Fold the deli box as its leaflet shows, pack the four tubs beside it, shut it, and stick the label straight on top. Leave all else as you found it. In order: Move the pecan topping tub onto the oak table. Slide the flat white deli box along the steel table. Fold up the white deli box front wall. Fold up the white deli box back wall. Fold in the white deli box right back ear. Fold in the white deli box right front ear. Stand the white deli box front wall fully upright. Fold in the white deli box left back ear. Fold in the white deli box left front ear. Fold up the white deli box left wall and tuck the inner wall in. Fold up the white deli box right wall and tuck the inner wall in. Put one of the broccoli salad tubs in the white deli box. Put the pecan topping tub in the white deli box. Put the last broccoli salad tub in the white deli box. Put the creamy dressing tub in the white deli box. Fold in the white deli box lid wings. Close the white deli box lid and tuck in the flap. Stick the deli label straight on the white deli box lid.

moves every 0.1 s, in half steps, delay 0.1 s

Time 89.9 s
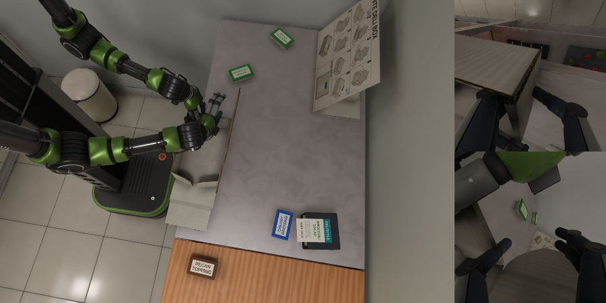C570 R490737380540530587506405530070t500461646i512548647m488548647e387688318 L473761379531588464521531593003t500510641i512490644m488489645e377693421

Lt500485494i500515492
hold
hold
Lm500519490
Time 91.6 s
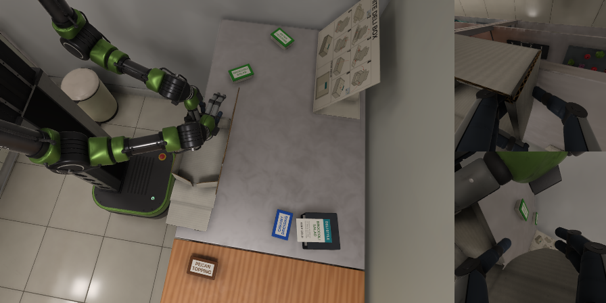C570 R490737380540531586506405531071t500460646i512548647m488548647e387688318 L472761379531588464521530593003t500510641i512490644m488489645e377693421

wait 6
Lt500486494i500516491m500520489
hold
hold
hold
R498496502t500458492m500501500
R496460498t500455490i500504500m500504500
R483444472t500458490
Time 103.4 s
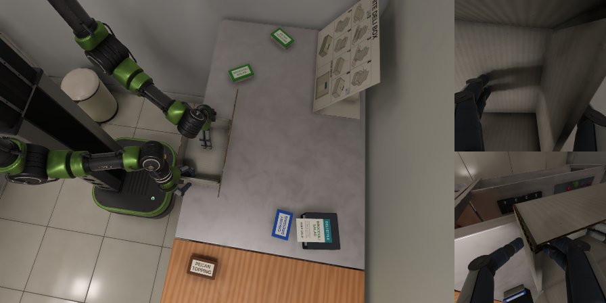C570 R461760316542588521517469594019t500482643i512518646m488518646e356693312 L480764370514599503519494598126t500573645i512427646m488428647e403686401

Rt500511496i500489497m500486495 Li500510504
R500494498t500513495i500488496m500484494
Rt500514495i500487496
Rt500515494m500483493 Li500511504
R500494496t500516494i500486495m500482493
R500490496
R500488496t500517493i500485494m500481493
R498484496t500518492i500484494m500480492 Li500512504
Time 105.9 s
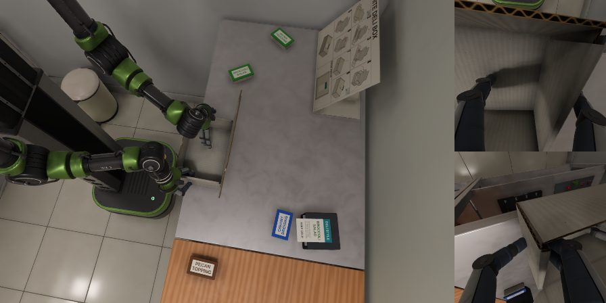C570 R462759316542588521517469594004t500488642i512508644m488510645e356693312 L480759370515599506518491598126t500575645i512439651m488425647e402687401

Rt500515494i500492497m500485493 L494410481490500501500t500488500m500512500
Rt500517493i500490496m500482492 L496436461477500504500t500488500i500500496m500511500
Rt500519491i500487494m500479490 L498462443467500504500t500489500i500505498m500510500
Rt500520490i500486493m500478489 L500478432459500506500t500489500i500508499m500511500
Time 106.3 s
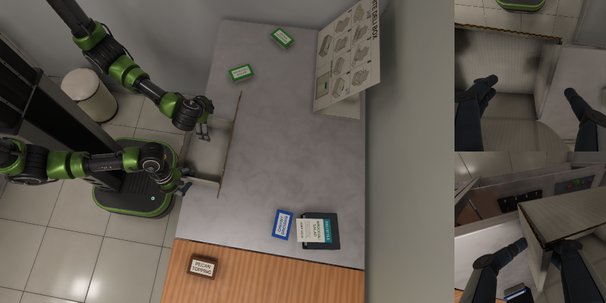C570 R462760315543588521517469594004t500489642i512509645m488511645e356693312 L479743366514599499518498598106t500563646i512440647m488438647e400687402

L498486425455500505500t500489500i500510500m500511500
L498488425453500507500t500498500i500499500m500499500
L498488425453500507500t500491500i500507500m500505500
L498488427451500507500t500497500i500503500m500503500
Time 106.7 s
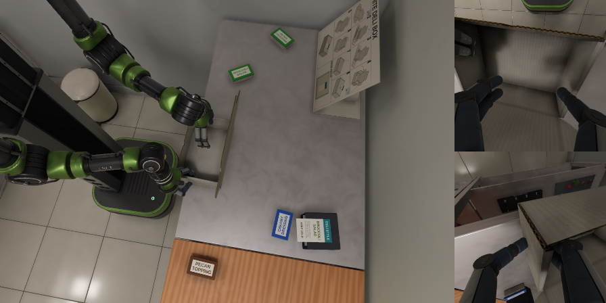C570 R462760315543588521517469594004t500489642i512509644m488511645e356693312 L479741353511596475518523596089t500553646i512447647m488446647e401687402

L498488427451500507500i500503499m500503499
L496488429451500507500i500502500m500503500
L498488431451500507500t500490499i500507500m500506500
L498488431453500507500t500480498i500515500m500514500
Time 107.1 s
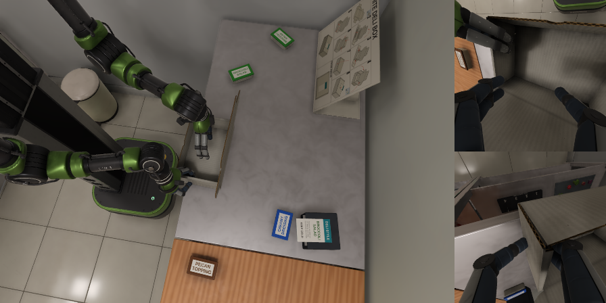C570 R462760315543588521517469594003t500489642i512509644m488511645e356693312 L479739341508588453516546587082t500549646i512451647m488450647e401687403

L497488433453498507500t500496500i500504500m500503500
Rt500519491m500477488 L497486433453498507500t500508501i500496500m500497500
L497484433451498507500t500513501
L497484435451498507500
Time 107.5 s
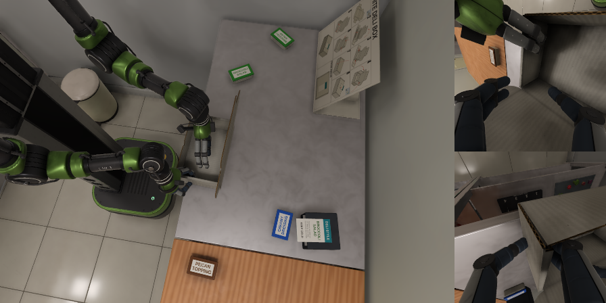C570 R462760315543588521517469594004t500489642i512509644m488511645e356693312 L478737329505572431514568572066t500541646i512458647m488456647e402687404

L499484436451498507500
L499484437453498507500
L499482437453496507500
L498490441457496507500
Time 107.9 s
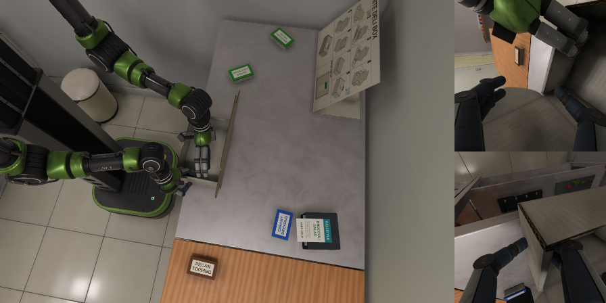C570 R462760315543588521517469594003t500489642i512509644m488511645e356693312 L478734316503548412509587548079t500549646i512453647m488452647e403687404

L498504449465496506500
L498518462475498503500
L496530477486498502500
L497536490
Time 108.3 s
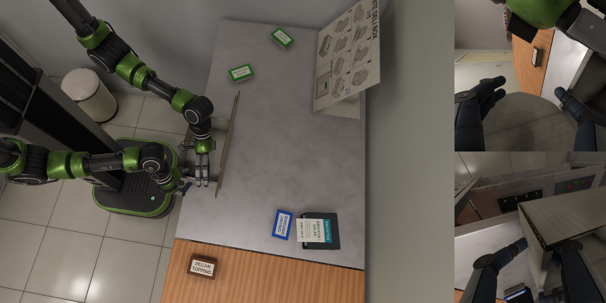C570 R462760315543588521517469594003t500489642i512509644m488511645e356693312 L478734308503531405506595531079t500549646i512453647m488452647e404686403

L498538498
L496538502t500505500
Lt500511500
Lt500518500
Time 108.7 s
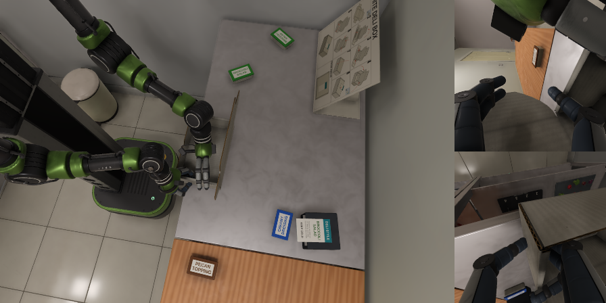C570 R461760315543588521517469594003t500489642i512509644m488510645e356693312 L478738307504529404505596529065t500535645i512453647m488452647e405686402

Lt500523500
Lt500526499
Lt500529498
R496510504 Lt500532498
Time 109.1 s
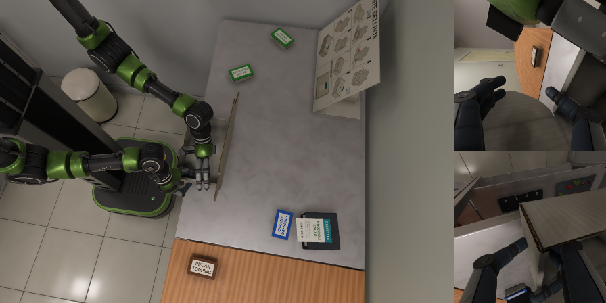C570 R461760315543588521517469594003t500489642i512509644m488510645e356693312 L478738307504529404505595529064t500534645i512453647m488452647e405686401

Lt500534497
Rt500518491m500477487 Lt500536496
L496502502t500539494i500497500m500498500
L496464500t500542493i500495500m500496500
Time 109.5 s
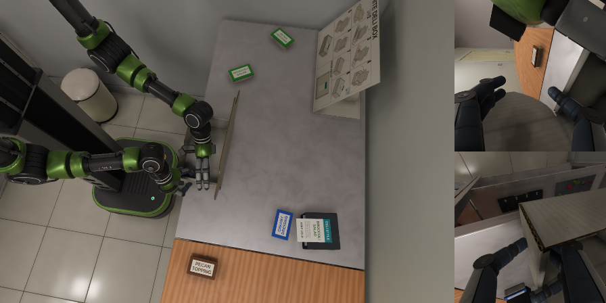C570 R462760315543588521517469594003t500489642i512509644m488510645e356693312 L478737307504529405505595530068t500538645i512453647m488452647e405686401

L495442524t500542491
Rt500517493i500485493m500475486 L493440564t500534491
R494506501494500503500 L490448606t500519493i500501499m500501499
R496502502479502504500 L488458625498496502500t500507497i500502500
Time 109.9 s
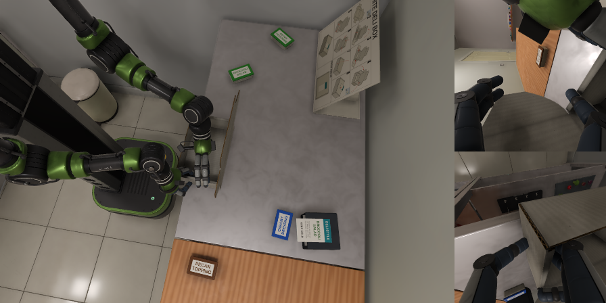C570 R462760315543588521517469594003t500490641i512510645m488511645e356693312 L478729312504529404505596529111t500577640i512448647m488449647e401688407

R502498502469502507500 L491466616494488503500t500480506m500501500
R510494499465502508500 L496480592489476507500t500473507
R527492495471500507500 L500492568487466511500t500475506
R549494489481500504500 L504498557482460514500
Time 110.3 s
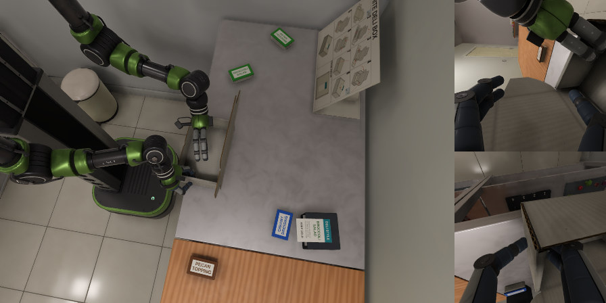C570 R463760315539592506518485597003t500489643i512509645m488510645e361693312 L477724330511525404500597526094t500561644i512450647m488450647e391691415

R566496487 L504500553482456516500
R576498486 L504500553480456516500
R580498487 L506500555480456516500t500499500
R580498487500498498500t500517492i500487494m500480488 L506500557480456514500t500499500
